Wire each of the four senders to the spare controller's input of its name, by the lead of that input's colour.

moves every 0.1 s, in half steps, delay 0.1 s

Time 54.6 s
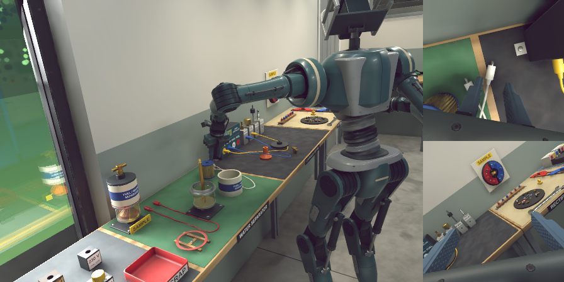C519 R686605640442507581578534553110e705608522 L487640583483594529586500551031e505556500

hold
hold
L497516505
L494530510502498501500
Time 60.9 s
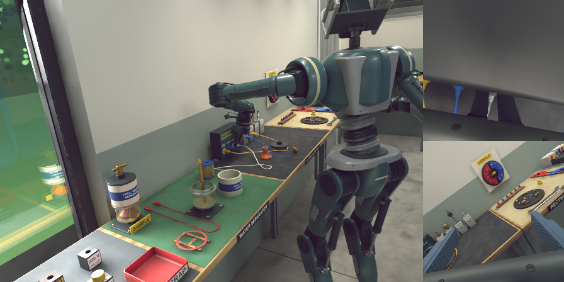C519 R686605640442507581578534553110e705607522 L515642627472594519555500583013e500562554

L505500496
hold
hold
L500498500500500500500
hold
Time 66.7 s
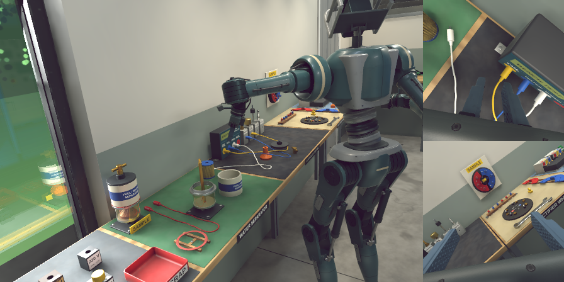C519 R697605660442507581578534553110e716607542 L505625596466594505514500599026e515555522

L439532423500478500500e526500451
L441544435500480500500e517494470
L449554450500484500500e506496490
L459552466500488500500e497500503
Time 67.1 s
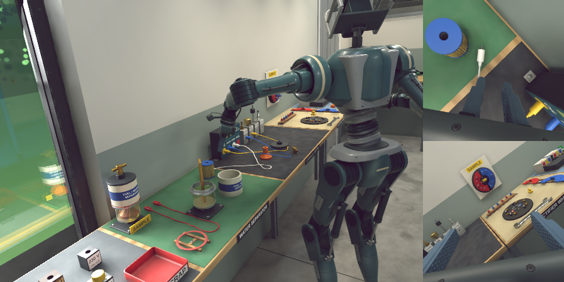C519 R697605659442507581578534553110e716607541 L494630582466594500499500600026e521555511

L471542479500492500500e494502508
L480530487500494500500e492502508
L490516494e495502505
Le497500503
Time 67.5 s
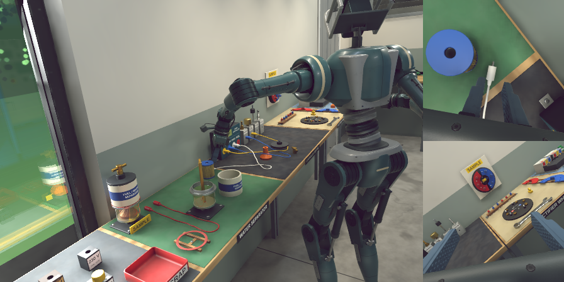C519 R697605660442507581578534553110e716607541 L486640574466594497491500600026e521555512

hold
hold
L495516497
L490530494499498502500
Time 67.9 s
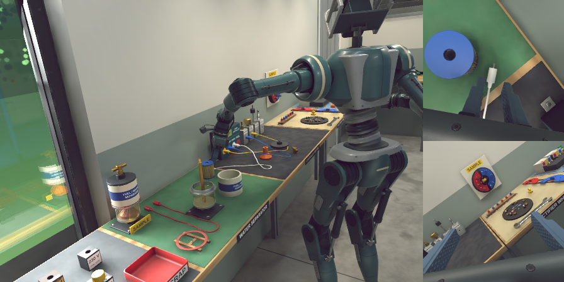C519 R697605659442507581578534553110e716607541 L485641574466594497490500600026e521554512

L488538495
L491534498500498500500
L491526498
L493518498
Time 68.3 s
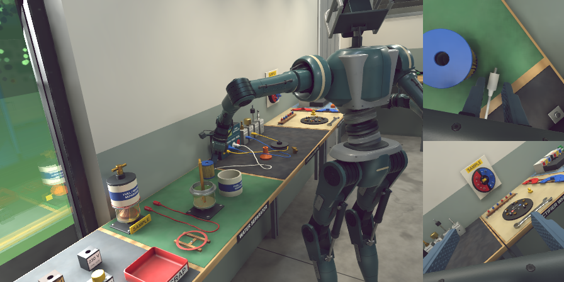C519 R697605660442507581578534553110e716607541 L483648573466594496489500599026e518555515

hold
hold
L501500502
L500500500500500500474
hold
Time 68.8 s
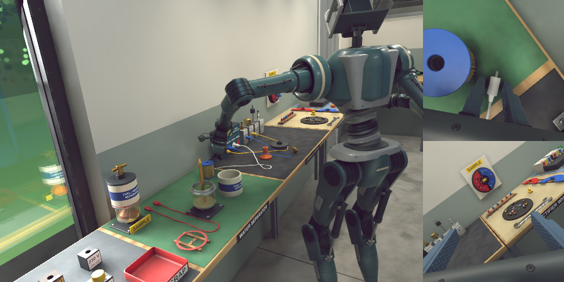C519 R697605659442507581578534553110e716607541 L482650573466594496489500599026e518555517

hold
hold
hold
hold
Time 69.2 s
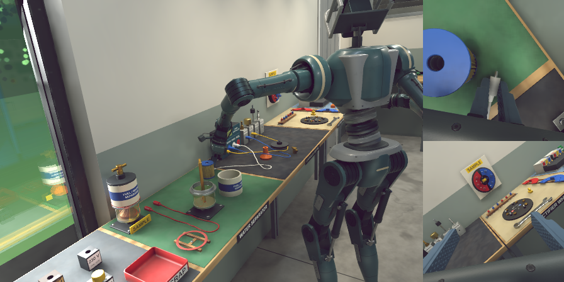C519 R697605660442507581578534553110e716607541 L482650573466594496489500599013e518555517

L505490503
L512474507500502500500
L523452514500504500500e514500477
L532430518500506500500e519502470
L539414522500506500500e519502470
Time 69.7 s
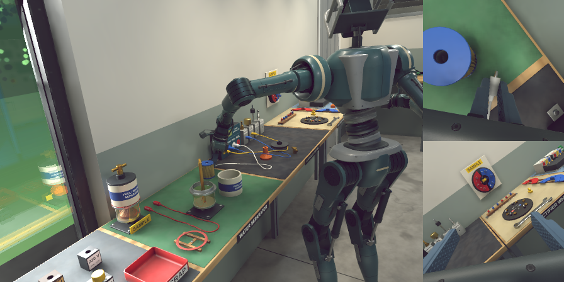C519 R697605660442507581578534553110e716607541 L485645575466594496490500599013e519555514

L544404523500506500500
L547402526500506500500
L549400528498508501500
L550402532498508501500
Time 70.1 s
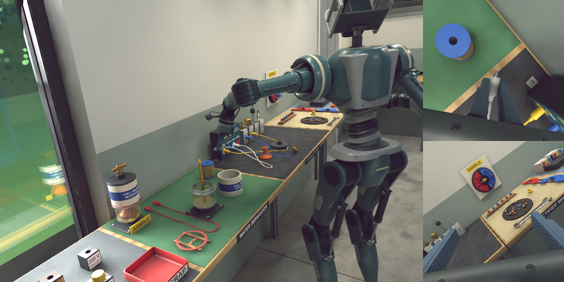C519 R697605659442507581578534553110e716607541 L494626580465594499495500600013e523555509

L551404534500508500500e490508515
L554406537500508500500e481510528
L555408541500508500500
L558410544499510498500
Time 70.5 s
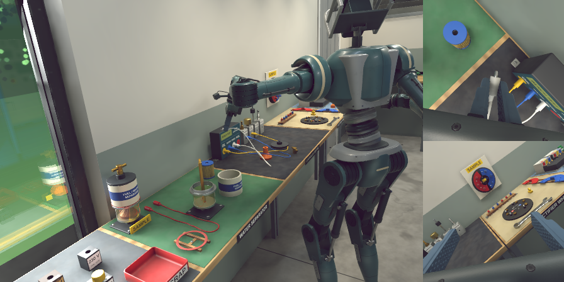C519 R697605659442507581578534553110e716607541 L504605586465594501501500600013e521556511

L559414548499510498500
L562420553498510501500
L566426559498510501500
L568432564500512500500
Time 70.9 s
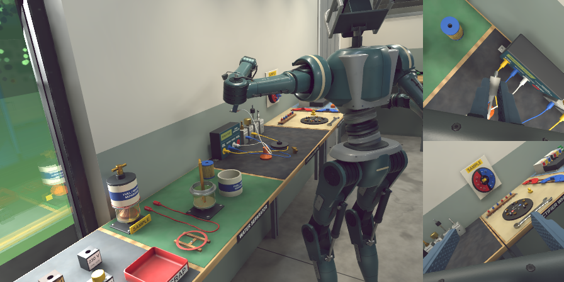C519 R697605659442507581578534553110e716607541 L517587596465594503508500600013e514554526

L569440568500512500500e481456613
L572450573500512500500e489446611
L574460579500514500500e504436611
L575476583499514498500e514434604
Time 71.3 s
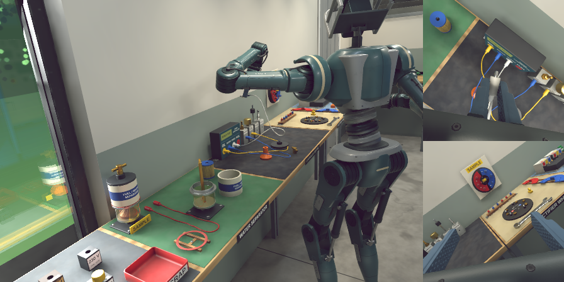C519 R697605659442507581578534553110e716607541 L531574610465594505516500599013e509545550

L574488587500514500500e527426598
L573502590502514499500e537426589
L569514591502514499500e542440586
L567526591501514498500e543464590
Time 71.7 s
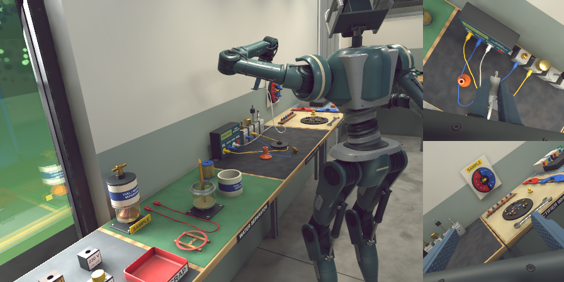C519 R697605660442507581578534553110e716607541 L547571629466594508526501597013e514530571

L564534590501514498500
L562540591501514498500
L560544591502514499500
L558550590502514499500
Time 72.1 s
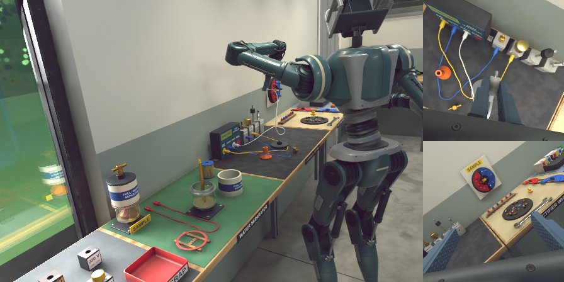C519 R697605660442507581578534553110e716607541 L560577647468594511535501594013e524526590

L551556588502514499500
L544562583501514498500
L536566579501512498500
L529574575500510500500
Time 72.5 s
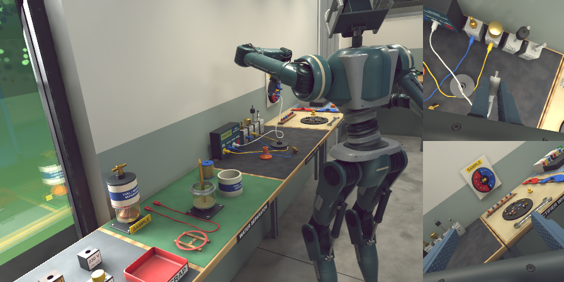C519 R697605660442507581578534553110e716607541 L570586663468594514542501591013e534530606

L522580571500510500500
L512584565502510499500
L504588559502508499500
L496590553501508498500
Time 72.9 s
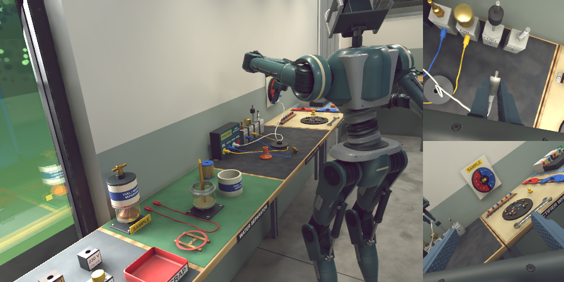C519 R697605660442507581578534553110e716607541 L576603680469594516549501587013e543539617

L490592546
L484592540502506499500
L480592533
L477588529500504500500
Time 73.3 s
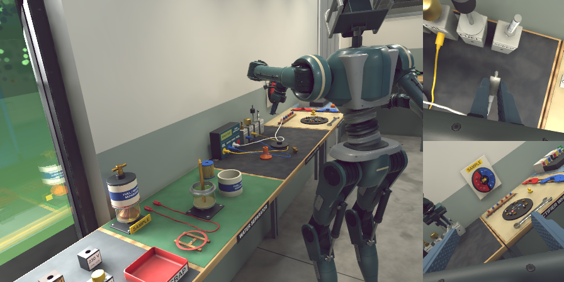C519 R697605660442507581578534553110e716607541 L575621690471594518553500585013e549551622

L476582525499504498500
L478570518
L483552513
L492530508
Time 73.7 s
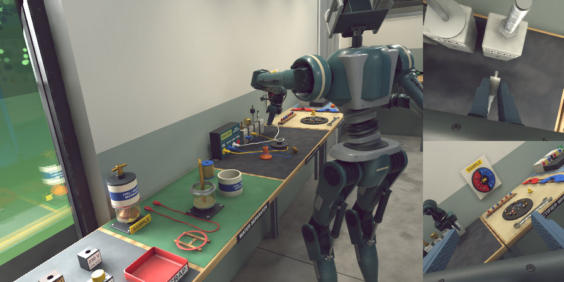C519 R697605660442507581578534553110e716607541 L570638696471594518555500584013e552561623

hold
hold
hold
hold
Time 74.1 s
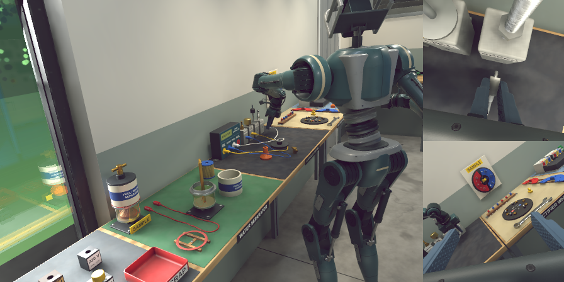C519 R697605659442507581578534553110e716607541 L569642697471594519555500584013e554564624

L498500501
L494500502
L490498503
L490498503
L488498503
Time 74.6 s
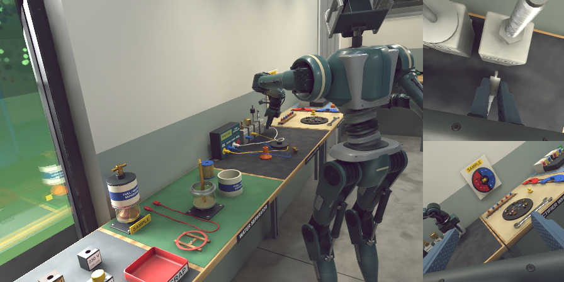C519 R697605660442507581578534553110e716607541 L568642697471594519555500584013e553564623

L489498505
L489498505
L491500505
L491500505
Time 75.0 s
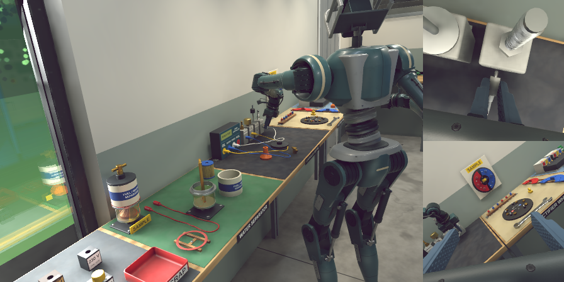C519 R697605660442507581578534553110e716607541 L565642698471594519555500584013e553564623

L489500505
L488502508501500502500
L486502508
L484502509
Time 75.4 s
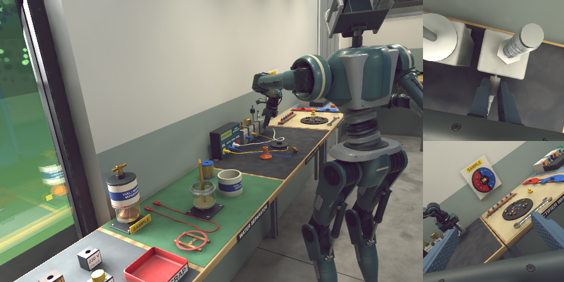C519 R697605659442507581578534553110e716607541 L564642699472594519555500584013e553564623

L482502511
L480502512
L480502512
L477502515
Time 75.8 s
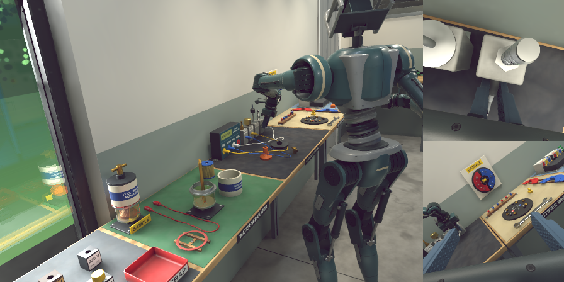C519 R697605659442507581578534553110e716607541 L563642699472594518555500584013e554565624

L474502518
L470502519
L496502501502500501500
hold
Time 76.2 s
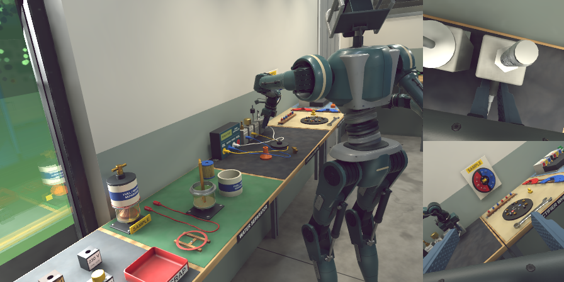C519 R698605659442507581578534553110e716607541 L563642699473595517555501584013e554565624

hold
hold
hold
hold
